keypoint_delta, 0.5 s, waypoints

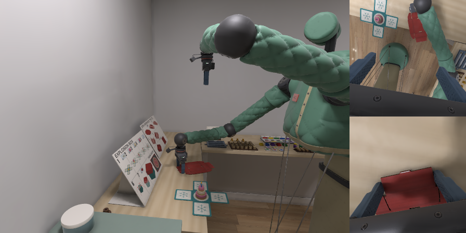R 41 593 1090, 0 100 0, -29 0 96, 90. L 184 13 1037, 0 100 0, 11 0 99, 110. Base. Camera 1457, 0 20 98, 100 0 0

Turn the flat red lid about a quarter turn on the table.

R523500515456502502544500501 L500500500 B500500500
